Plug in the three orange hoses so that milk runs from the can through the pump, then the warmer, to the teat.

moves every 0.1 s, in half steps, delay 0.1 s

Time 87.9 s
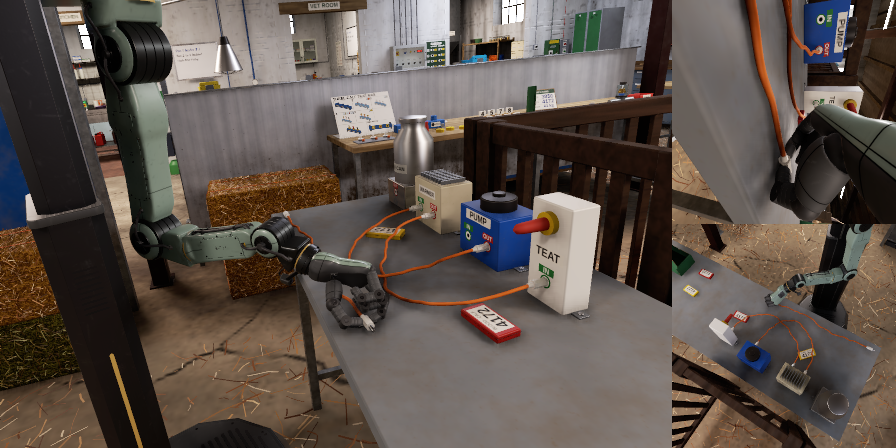C520 R506619432530564429594494534004t522539628i524571630m508552587r487549577e385588496

Rt504525486i505475484m500500496r500500497
Ri505475484m500500496r500500497
Rm500500496r500500497
Rm500500496r500501497
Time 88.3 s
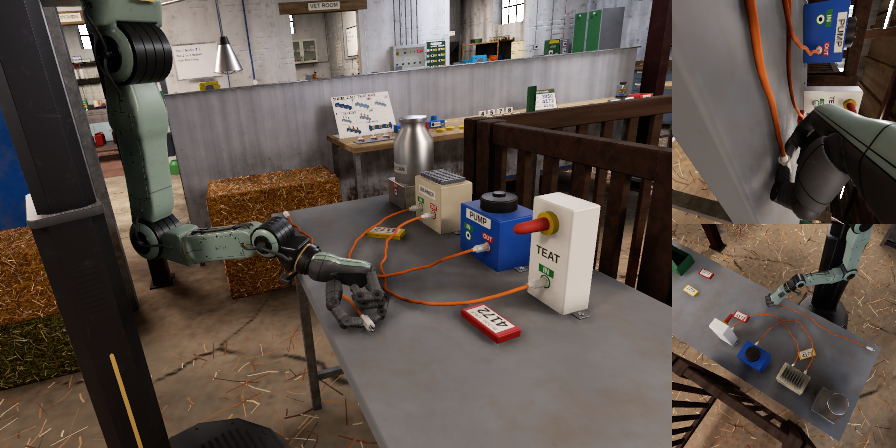C520 R506619432530564429594494534003t522539628i524571631m508552582r487548573e385588496

Rm500500496r500501497
hold
Rm500501497r500501497
hold
hold
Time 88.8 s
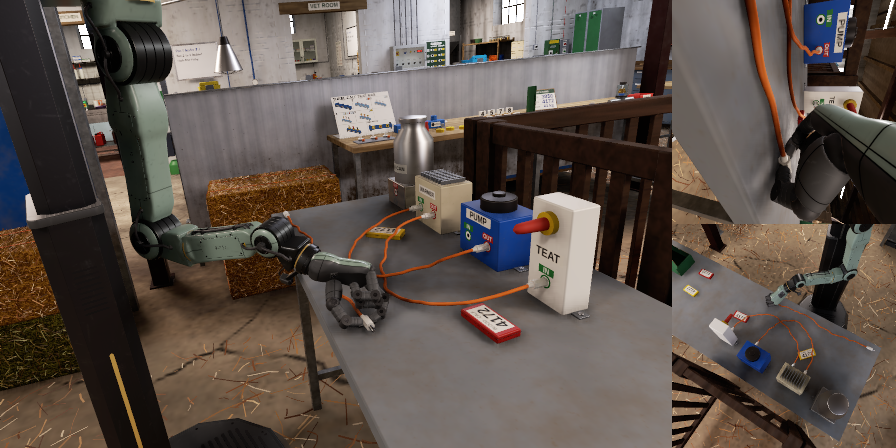C520 R506619432530564429594494534004t522539628i524571631m508553577r487550569e385588496

R502494501t504522487i505477485m500501499r500502499
R503480502500496500500t503521489i504479487
R507458504500490500500t503518491i504481489
R507442507502486501500t502514493i502485491m500501498r500501498
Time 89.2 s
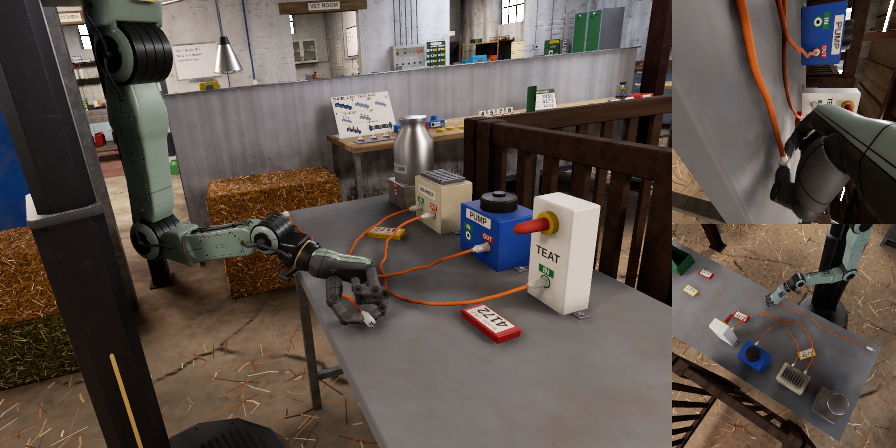C520 R507615432532564430593494537004t522539629i525570631m508554576r487552568e386588496

R512422510499478502500t501510495i501489494m500501497
R517408514496470502500m500500499
R522408521499464502500t502512494i503487493r500500501
R526416531500462500500t502513494i503486492m500499502
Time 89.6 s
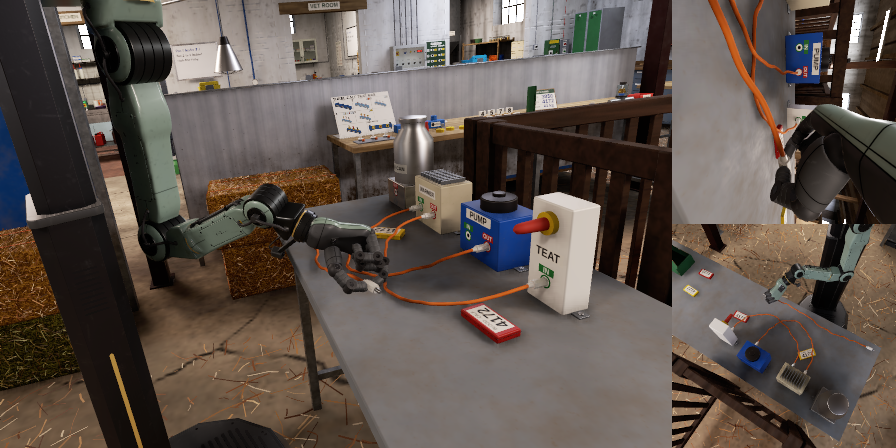C520 R511596436545564438583496556005t522539628i524570631m508554574r487553566e393589493

R532432542500462500500t502515493i503485491r500499501
R538448553499462502500t502516492i502484490
R540466564499462502500
R543480570500462500500
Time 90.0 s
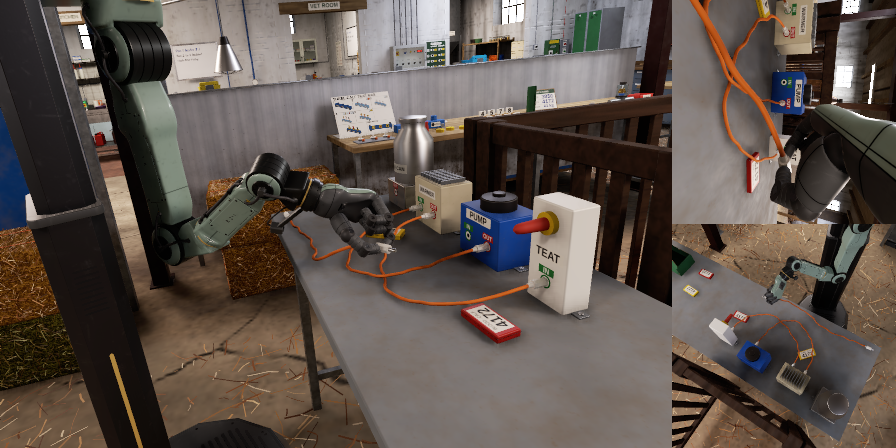C520 R519584448561563452563497577004t521539628i524570631m508554575r487552567e404589487

R545494574502462501500
R545504578502460501500
R545512578502460501500
R547516580499460502500
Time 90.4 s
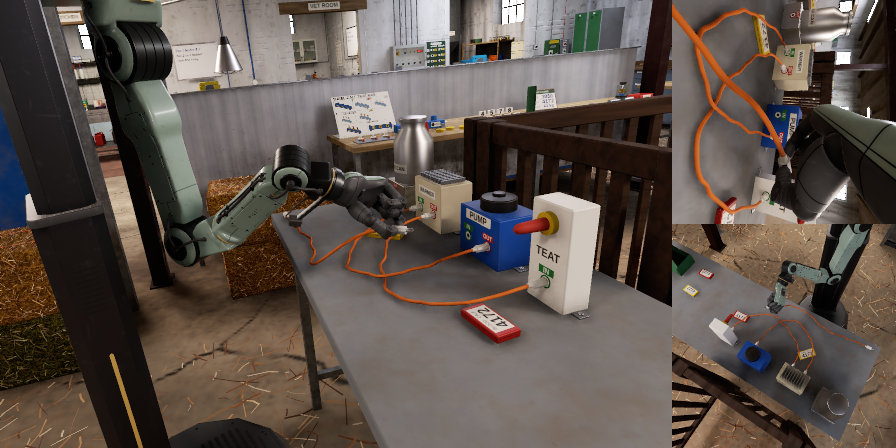C520 R530585466572564471539498592004t521539628i524570631m508554575r487552567e412588483

R545516581499460502500
R545518581502462501500
R548520578502462501500
R550520574500460500500
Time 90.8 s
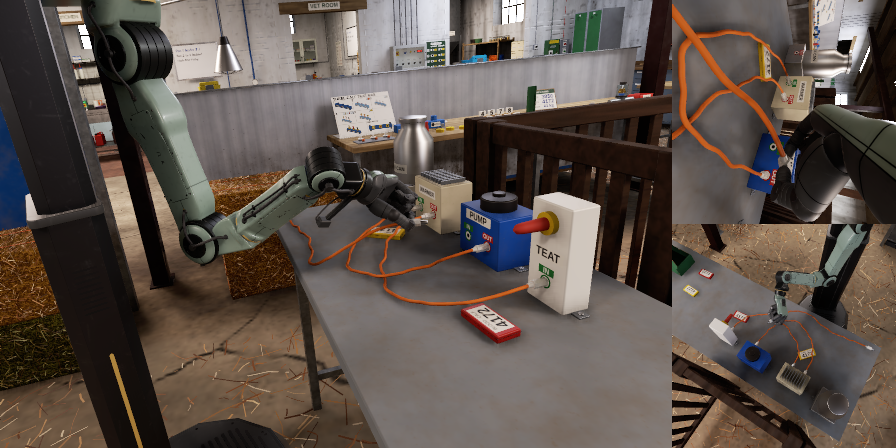C520 R540589484576564493511499599004t521539628i524570631m508554575r487552567e423586481

R556522569500460500500
R560526562500462500500
R560528550500466500500
R558528535500470500500
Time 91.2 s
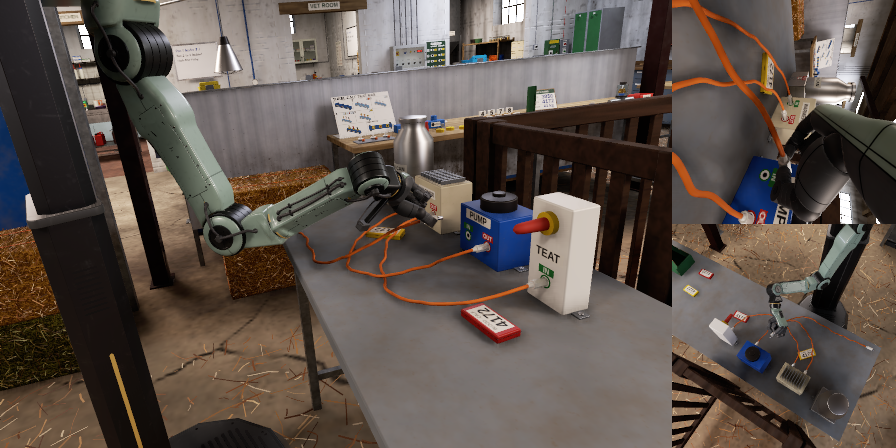C520 R553594498576564514482500598004t521539628i524570631m508554575r487552567e439580480

R542520520499478502500
R525512509499488502500
hold
R502500501t502512495i502487493
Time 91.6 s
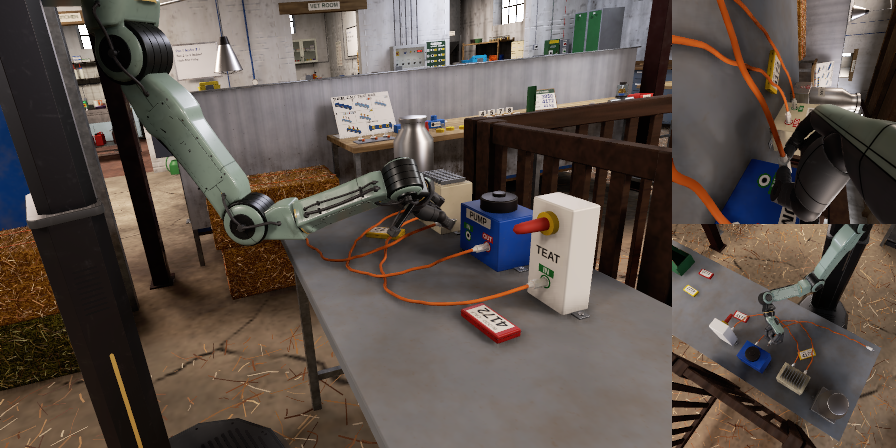C520 R559597502573564522472500596004t521539628i524570631m508554575r487552567e447576479

Rt502507497i501492495m500501499
Ri502492496
R500502500
R503514502m500499501
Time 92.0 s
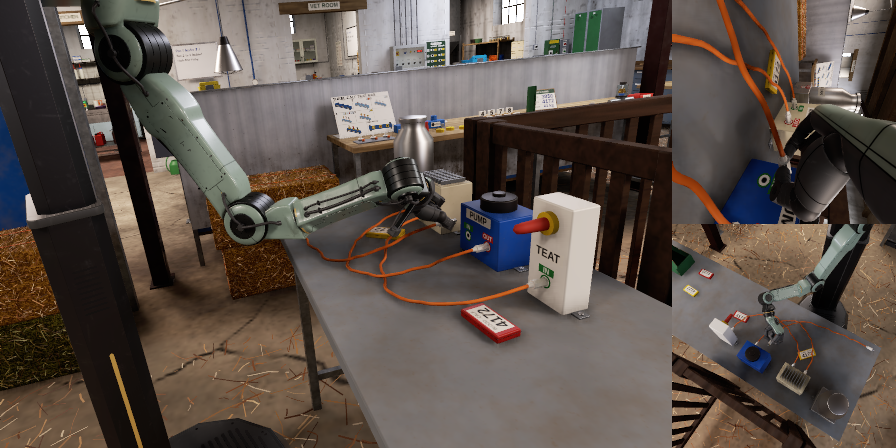C520 R559597502573564521472500596005t522539629i525570631m508555575r487552567e447576479

R507528504499498502500
R513542506
R519550507501500503500
R523540508501500503500i501491495
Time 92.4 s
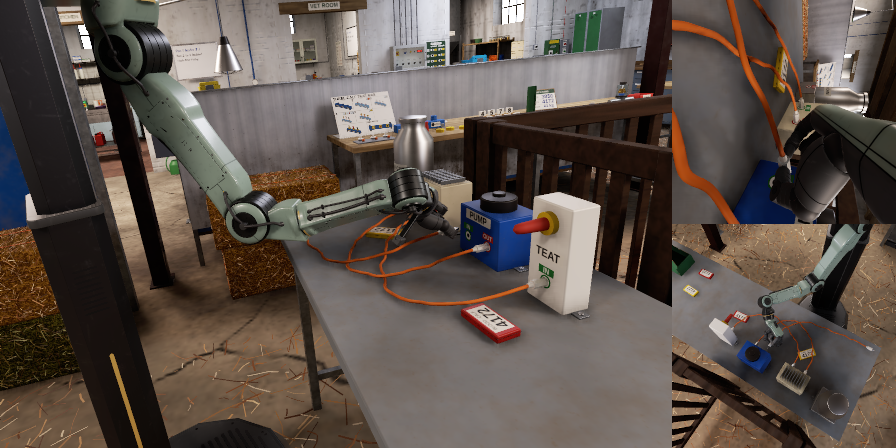C520 R562606503572565522471500596004t522539629i525570631m508554576r487552567e449575479

R525522509t501509496i501490494
R522508507499500502500t502511495i502489493
R518502505t502513494i503487493
R516500505t501512495i502488494
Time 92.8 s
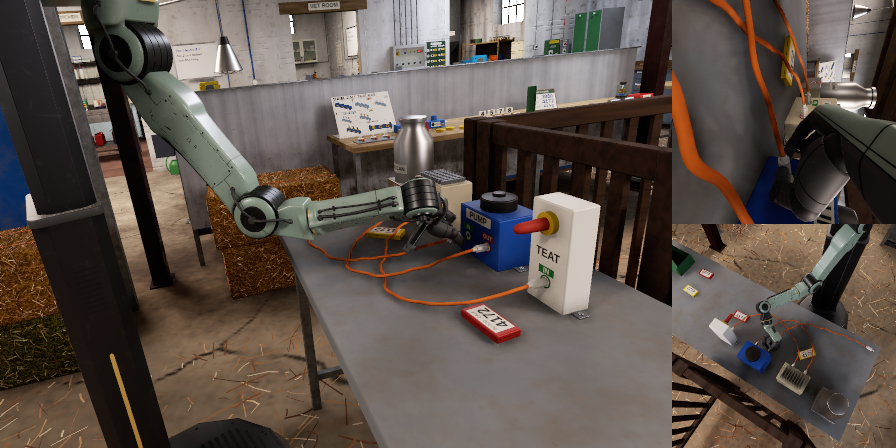C520 R567609504572566522471500596004t523539628i525570631m508554576r487552567e454572479

R511498505t501507497i501492496m500501499
R508498503
Rt501509496i502491495
Rt500511496i501490495m500500501
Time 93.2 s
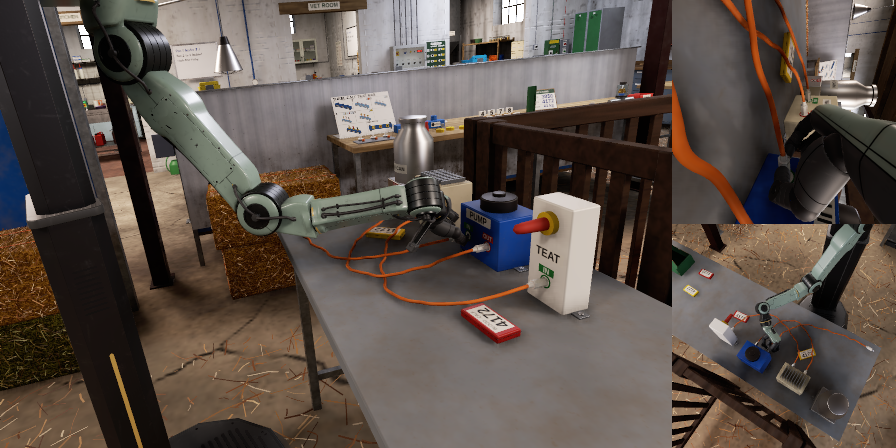C520 R568609505571566522471500596005t523538628i525570631m508555575r487552567e455571479

Rt500512495i501488494
Rt501516493i503485492m500499501r500500501
R511500502t502524487i505478486
R513500501t502526486i504476484
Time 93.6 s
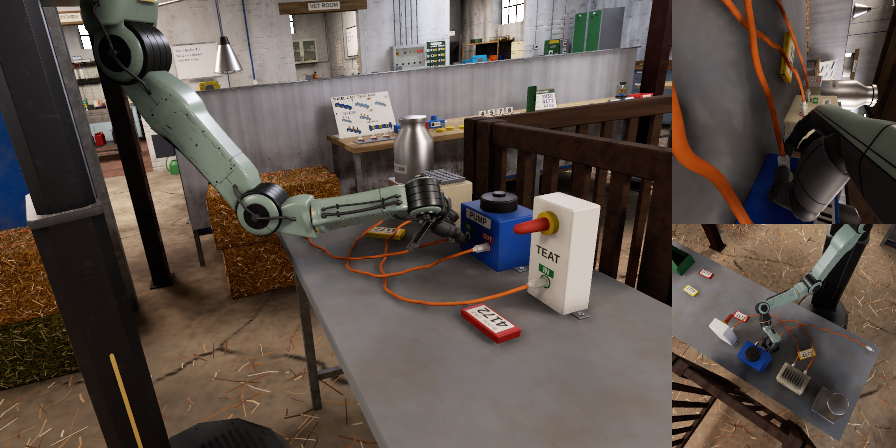C520 R568609505571566522471500596004t523539628i529570631m508554576r487552568e456571479

R517500504i501476484
R523500505503498499500i504475483
R524502503514498504500r500500499
R522500502528498508500
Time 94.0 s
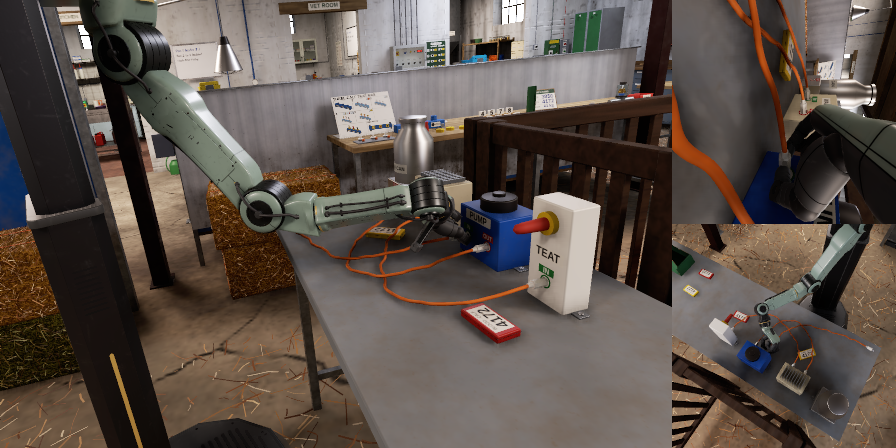C520 R570609505570566526470495595004t523539628i525570631m508554576r487552568e459569478

R517500499534498510500
R513502499531500508500
R506502499506500502500
R502498501478500493500
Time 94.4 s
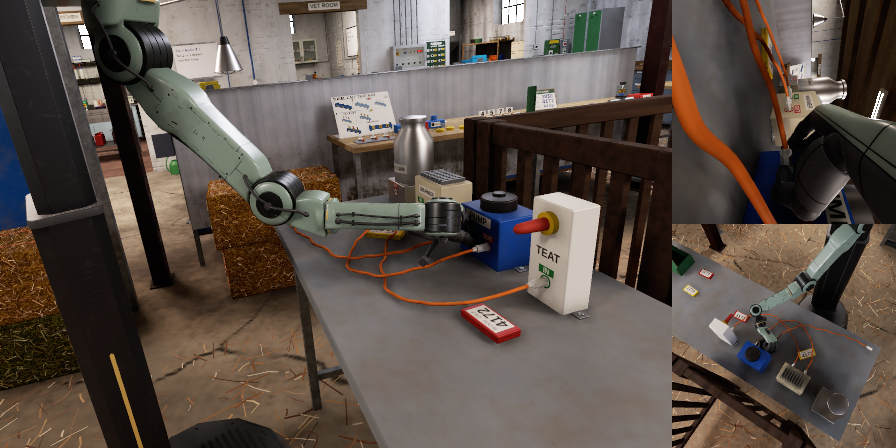C520 R572609506567564538470477593002t521540627i525570630m508554576r487552567e464564475

R501498506466500490500
R504498505464500489500
R504500505464500489500
R504500505464502489500
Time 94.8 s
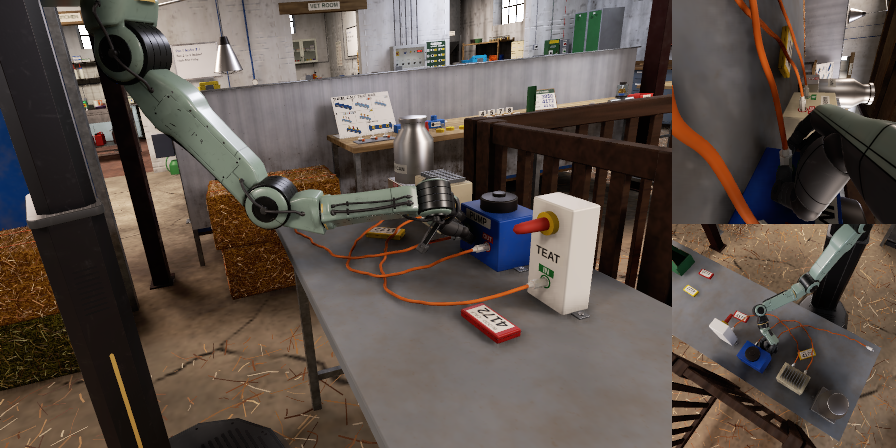C520 R572609506572566521469504595003t521540627i525570630m508554576r487552567e459569480

R504498505464502489500
R504498505469500492500
R504498500494500498500
R506498499520500506500
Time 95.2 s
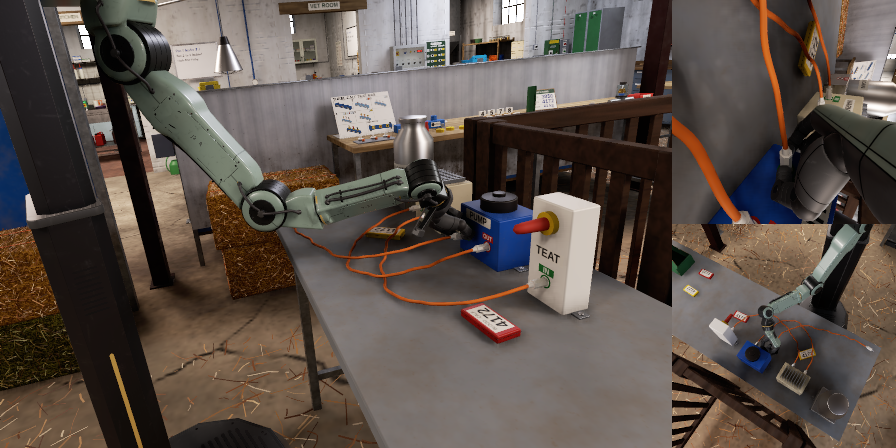C520 R572609506576565509470522593003t522540628i525570631m508554576r487552567e457571483

R506498499534500510500
R506498499534500510500
R506500499520500506500
hold
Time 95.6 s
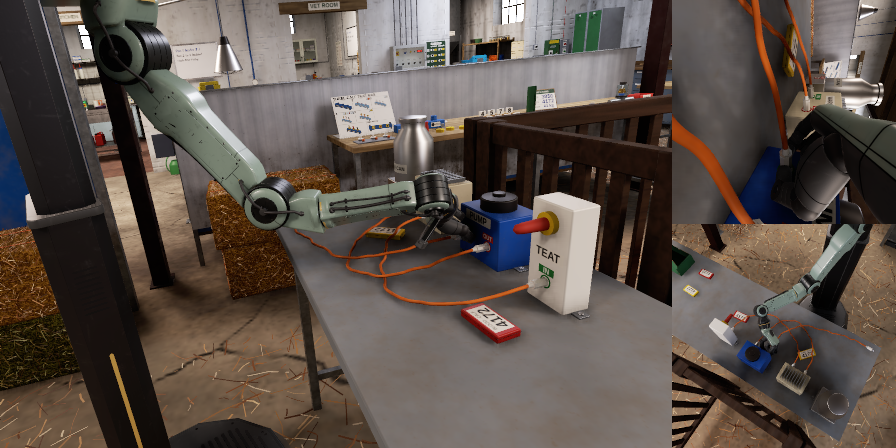C520 R572609506571566523469500595003t521540627i525570630m508554576r487552567e460568479

hold
Rt503519491i503481488
R502500501t501507498i501493497
Rt500499500i499500500
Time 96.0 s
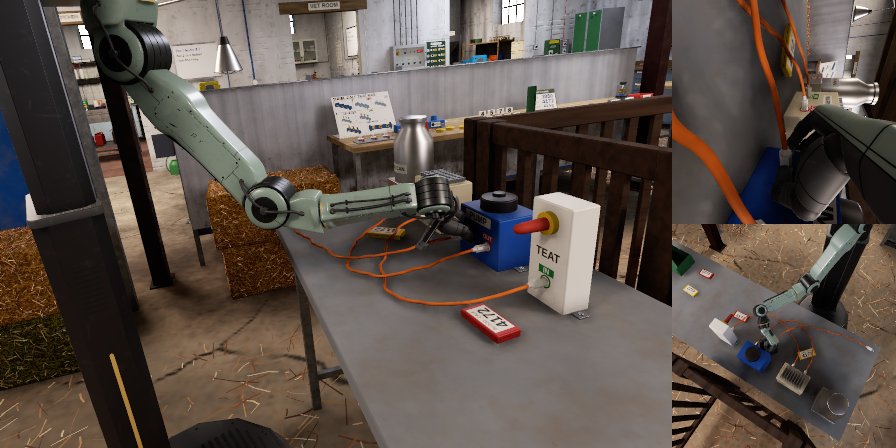C520 R572609506572566523470500595003t521540628i526570631m508554576r487552567e460568479

R502502501i499500500
R498502499t500499500i500500499
R490502496501502498500i500500499
R480502494t500497500i500502499
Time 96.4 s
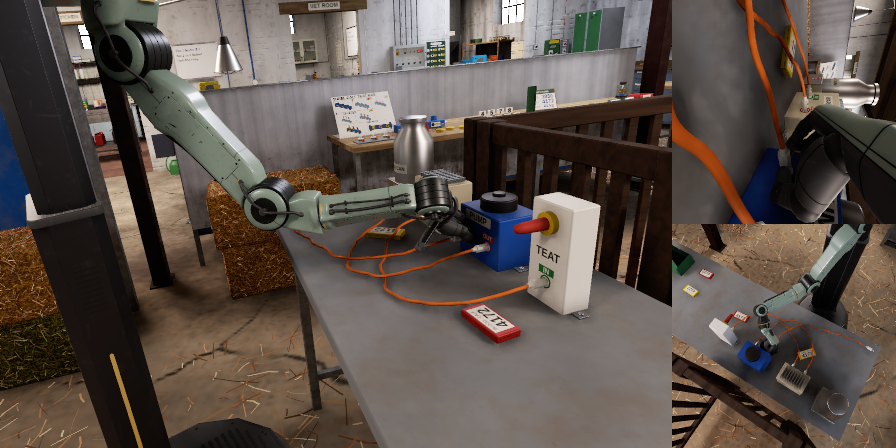C520 R571609506572566523470500595006t522538628i525572631m508554576r487552567e458569479

R473502494501502498500t500496500i500503500
R473502494501502498500
R477504495501502498500t500499500i499503500m500499504r500499504
Rt500502500m500498508r500498506
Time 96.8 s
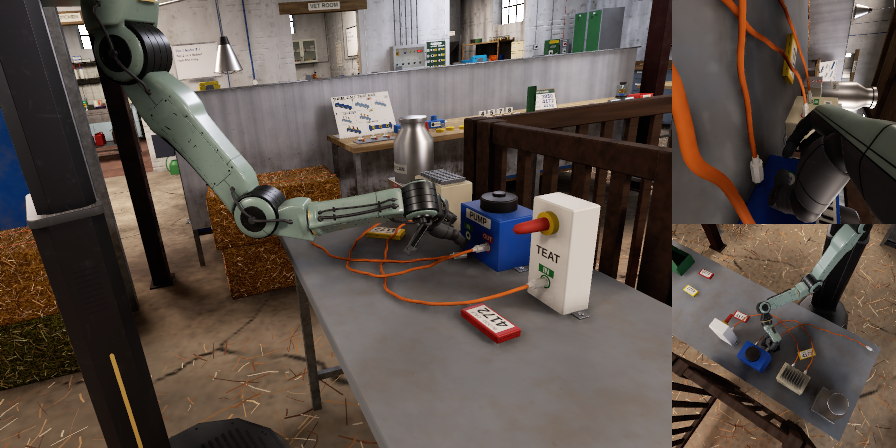C520 R566610504573564522472500596011t521534628i524575631m508553577r487551568e452573479

R498500499m500498509r500499506
Rt501502501m500500508r500499507
Rm500501505r500499506
R498500499t501498500i500502500m500501503r500499505
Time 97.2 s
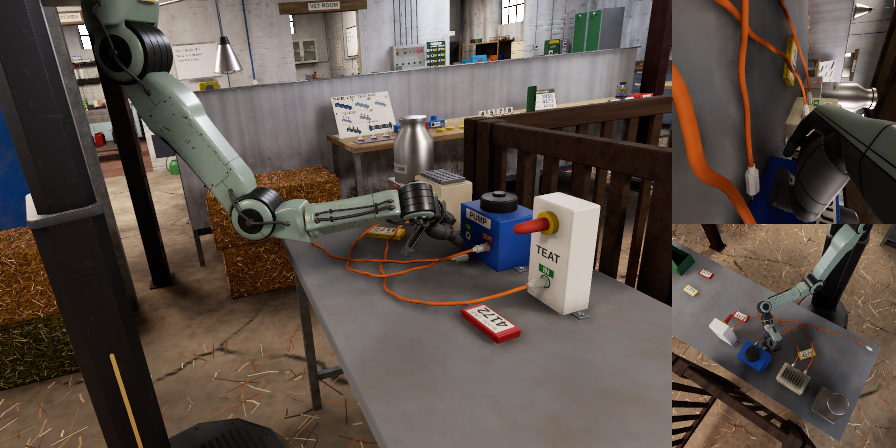C520 R566610504573564522472500596009t522537629i524576630m508552587r487549577e451574479

R498498496498506499500t500495500i499504500
R495494492498514499500t500496500m500500501
R491488487500522500500
R490484482502528501500
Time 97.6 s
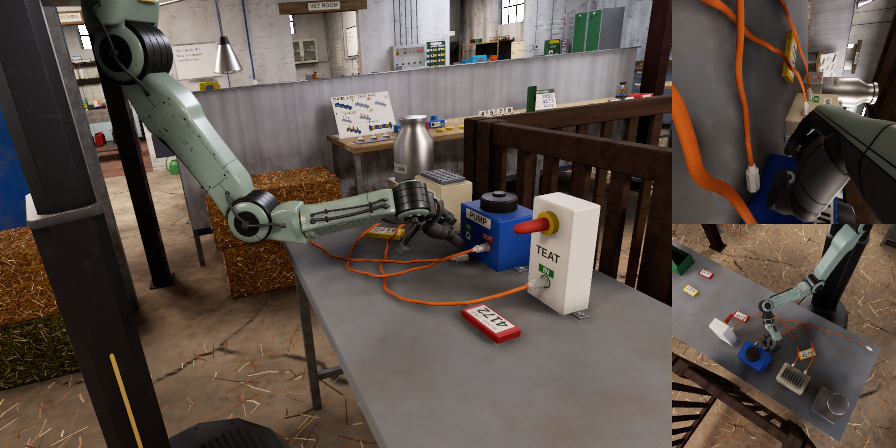C520 R565609502575565514481500598015t522533629i523580631m508552589r487549579e447576480

R488480478506528499500
R489480476510524499500
R490484479507514500500
R494488484
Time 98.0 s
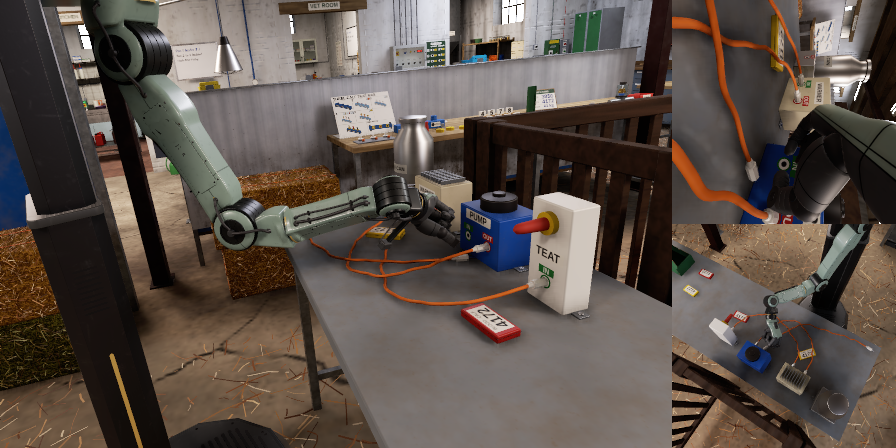C520 R562604497576564504498495600015t522532629i523580631m508552589r487549579e440580481

R498494492
R499498497500500500500
hold
hold
R510516504500504500500
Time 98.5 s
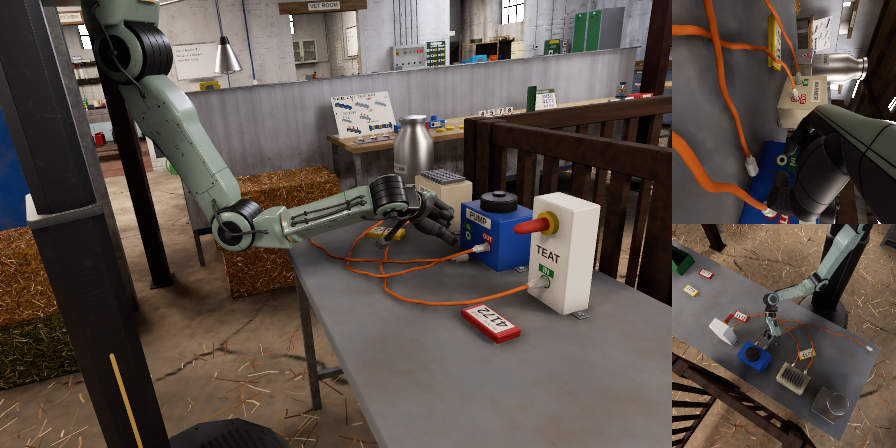C520 R562604495577564504499495600015t522532629i523580631m508552589r487549579e440580480

R520532506500508500500
R527548506500510500500
R529556507500510500500
R518552505
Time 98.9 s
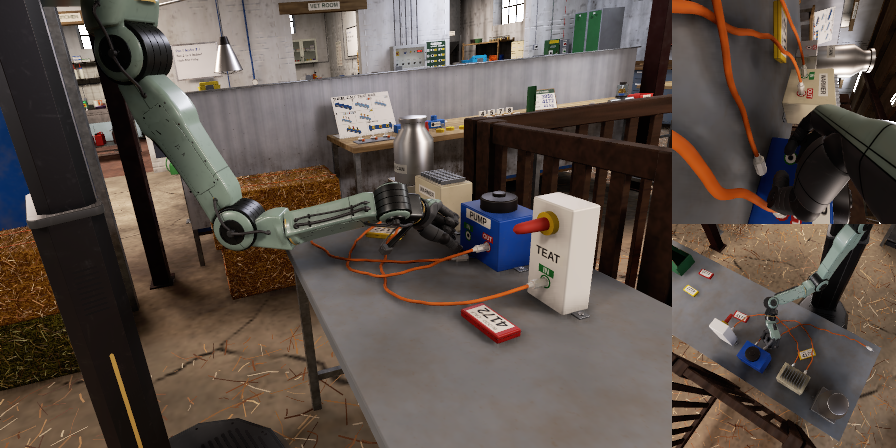C520 R567612496576565500505495600015t522532629i523580631m508552589r487549579e441579481

R506544502
R502538501
R502532504t505499500
Rt508499500
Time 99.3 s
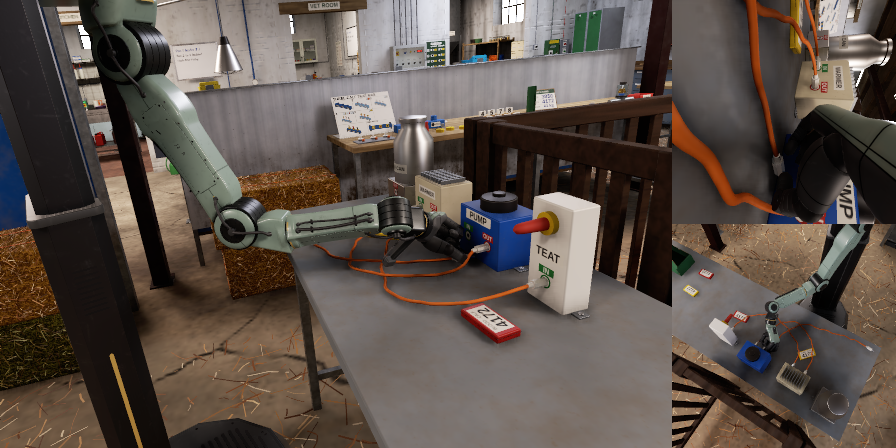C520 R568618496577564497507497600015t516533628i523580631m508552589r487549579e441579482

Rt506499500
Rt505499501
hold
R498506499t502500501i500498500
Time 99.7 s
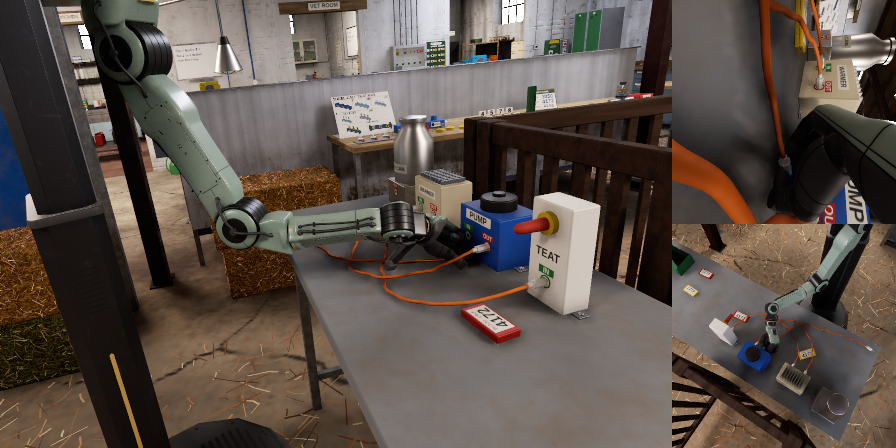C520 R568619497577564498506496600015t522533628i523580630m508552589r487549579e442579482

Rt500504501i500495500
Rt500504501i501495500
Ri501495500
R499506502t501502501i501495500
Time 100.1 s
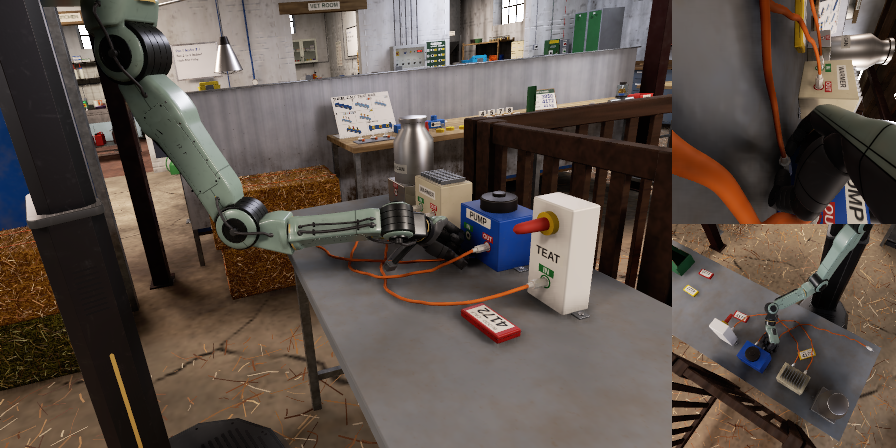C520 R568619496577564498506495600010t521536628i524576631m508552589r487549579e442579482

Rt501502500i500495500
Rt501502500i500495500
Rt501503500i501495500
R500506500500500500500t501499500i500499500
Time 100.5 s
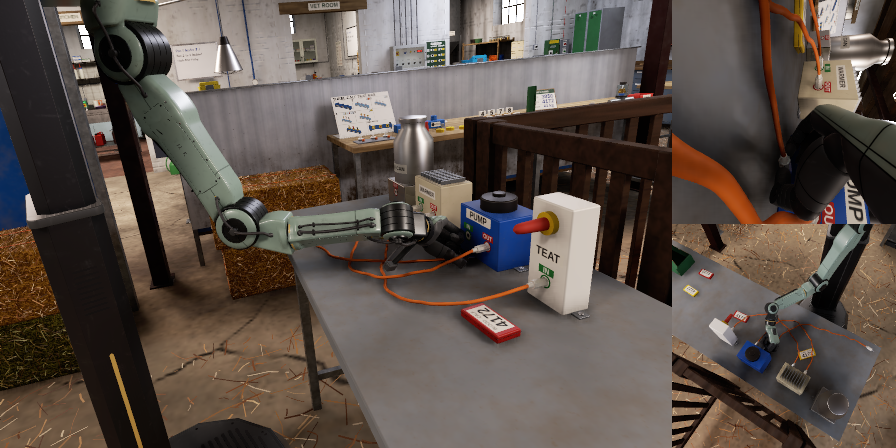C520 R568619497577564499506495600005t521538629i524572631m508552589r487549579e442579482

Rt502509496i502490495m500500499r500500499
Rt503519490i504481489m500500496r500500496
Rt504526486i505476484
Ri505476485m500500496r500500496
Rm500500496r500500497
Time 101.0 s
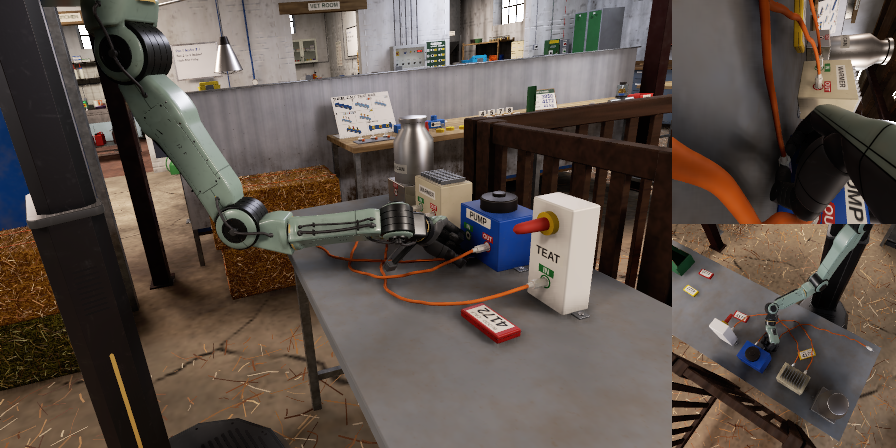C520 R568619497577564498506495600003t522539628i524571630m508552585r487549576e441579482

Ri505475484m500500496r500500497
R498508499t504525486m500500496r500501497
hold
Rt504526485m500500496r500501497
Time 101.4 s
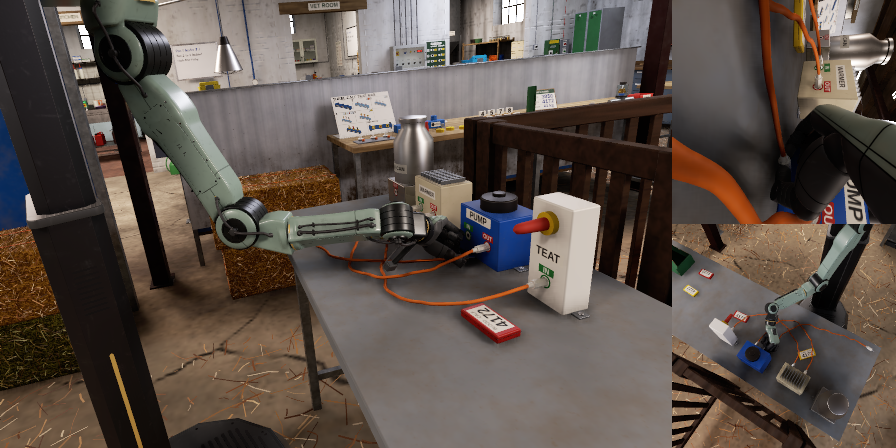C520 R568619497577564498506495600003t522540628i524571631m508553580r487550572e441579482

hold
Ri505474483m500501497r500501497
hold
hold
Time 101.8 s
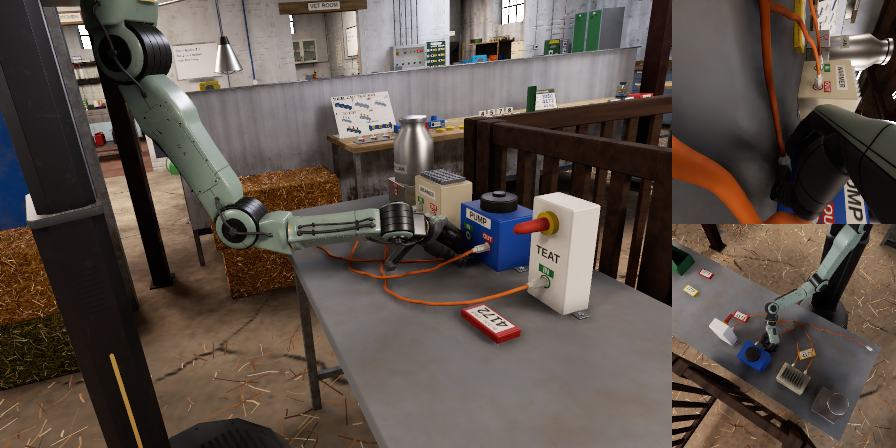C520 R568619497577564499506495600003t522540628i525571631m508553576r487551568e441579482

R499496502t503523487i504476485m500501499r500501499
R501484503500500500500t503521489i504478487
R502464504t503519490i503480488
R500448504498498499500t503515493i503483491m500500499r500501499
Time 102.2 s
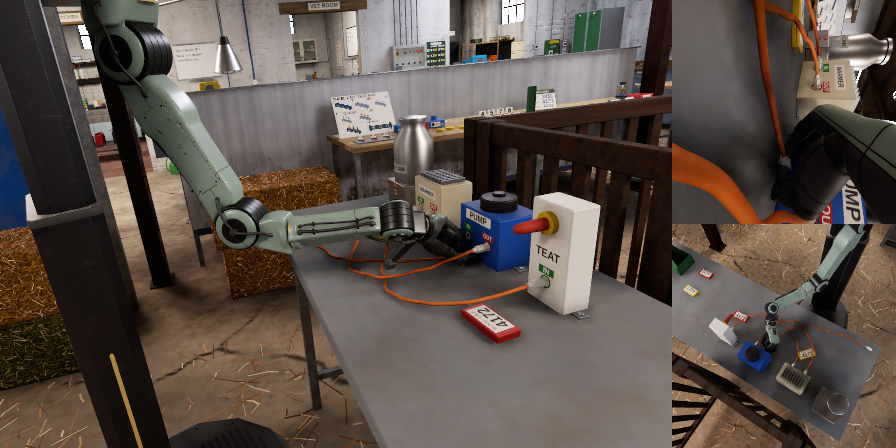C520 R569617497577564498507495600004t521540629i524571632m508554575r487552567e441579482

R502430501497492501500t502511495i502487493m500501498r499501498
R505416496497488501500t502508497i500490495m500500499
R502406494497484501500t502510496i499489494r500499500
R490404496497482501500t502512495i502487493m500499501
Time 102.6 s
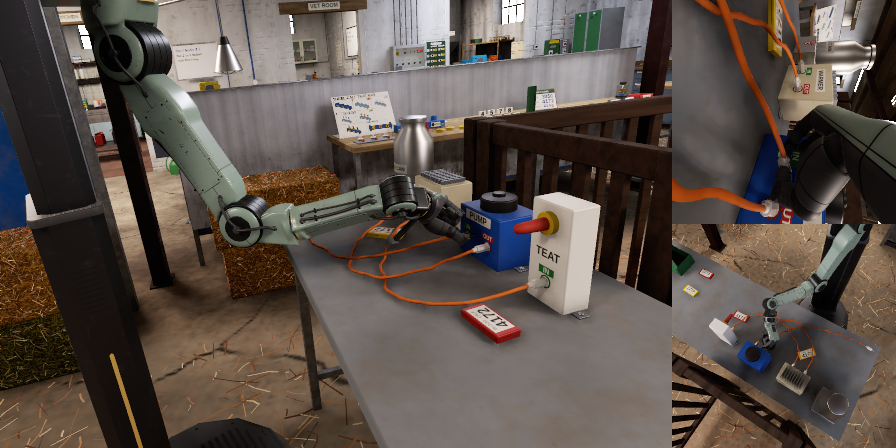C520 R569600497577564502500497600005t522539629i525570632m508555574r486552566e446577480

R465420499497480501500t502514493i502486492r500500501
R438446501498478499500t502516493i503485491m500500501r500500501
R426496505500478500500t502517492i503483490
R434540510499480502500t502518491
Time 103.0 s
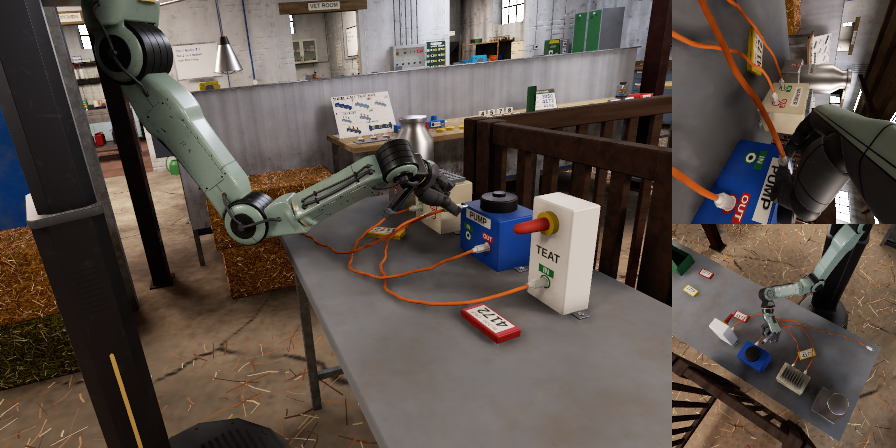C520 R559586498576563513485499599003t521540629i527570632m508554575r486552567e444578478

R480552516497482501500t503516492
R524546518497486501500i494486491
R532530513499490502500
R522514507
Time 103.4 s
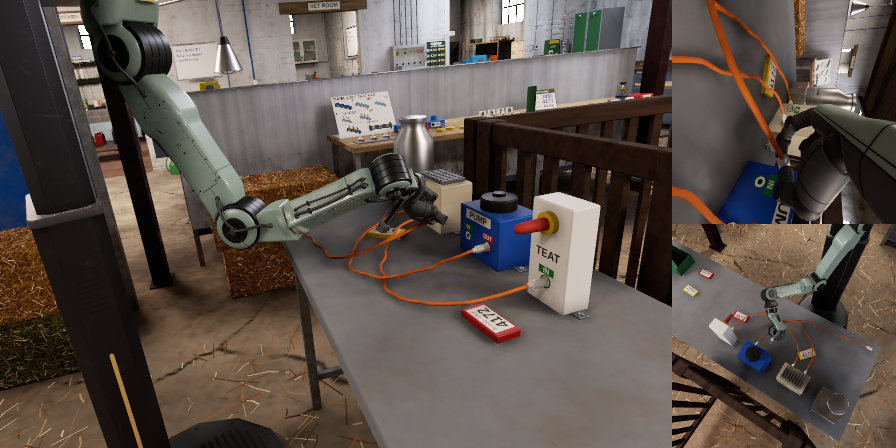C520 R557596501574564521473500596001t519541628i530569632m508554575r486552567e446577479

R508504503t506513494
Rt505509496i499488493
Rt504507498i498491495
hold
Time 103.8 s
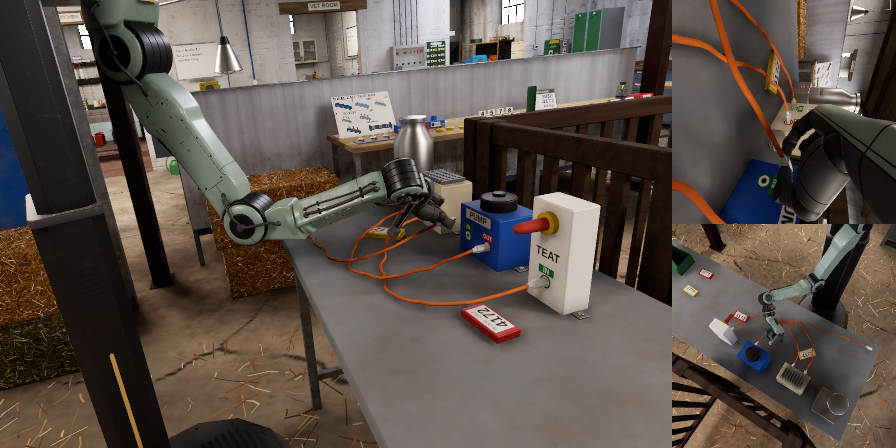C520 R559597502574564522472500596004t521539628i526570632m508554575r486552567e447576479

Rt503509497
Rt502509496
R500500500
R503512502499500502500
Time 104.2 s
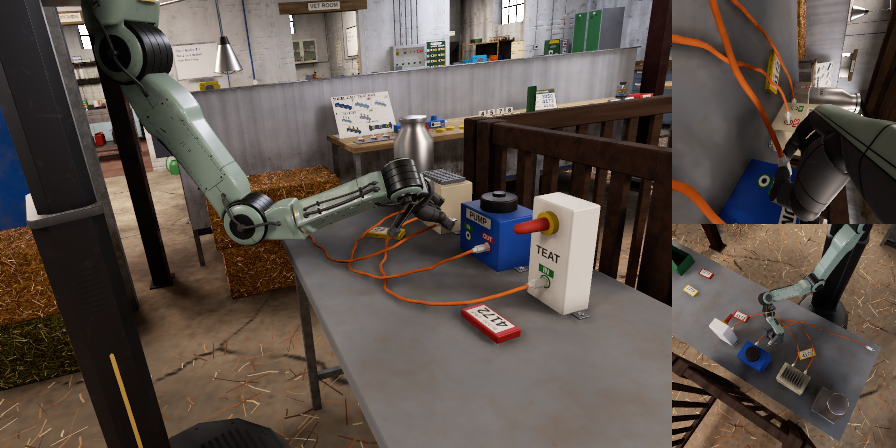C520 R559597502574564522472500596005t522538629i524570632m508554575r486552567e447576479

R508526503
R513542506498500503500
R516552508498500503500
R521542508498500503500t500510496i502491495
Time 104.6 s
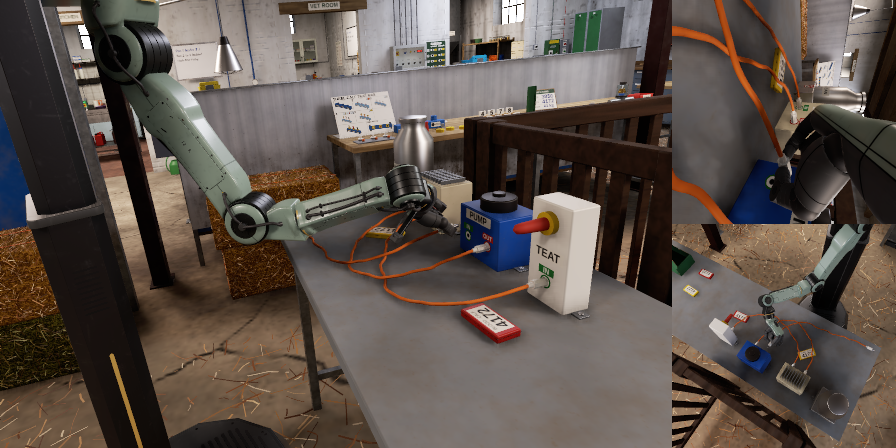C520 R561604503572566521472500596005t522538629i524570632m508554575r486552567e449575479

R526524507t500512495i502489494
R525510506t500514494i502488493
R520504506t501515493i503486492
R516500505t501514493
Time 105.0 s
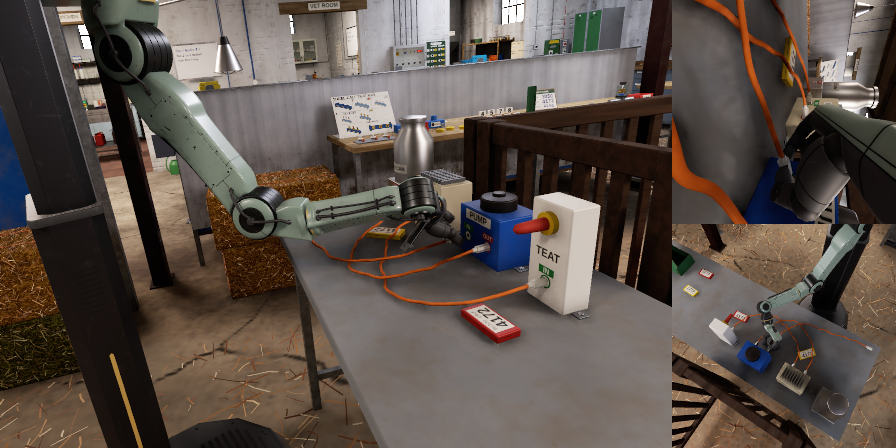C520 R566609504572567521472501596004t521539629i524570632m508554575r486552567e454572479

R511498505t501510496i502490495
hold
R503500502
Rt501511495i502489494
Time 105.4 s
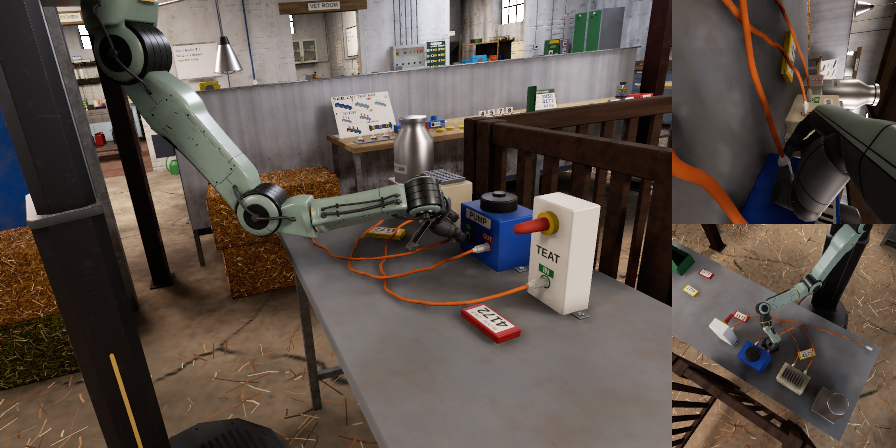C520 R568609505572567521472501596004t521539629i524570632m508554575r486552567e455572479

Rt501513494i502487492
Rt502516492i503484490m500500501r500500501
R506498502t503524487i505478485
R511496502t504527485i506475482
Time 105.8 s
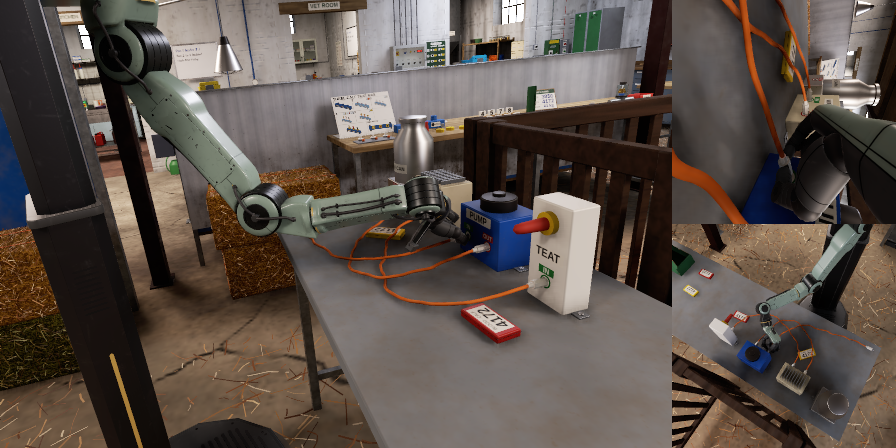C520 R568610505572567521472501596004t521539629i524570632m508554576r486552567e455572479

R515496502500498500500t504527484
R517496504502498501500
R517498504514498504500i506474481
R518496502527498506500
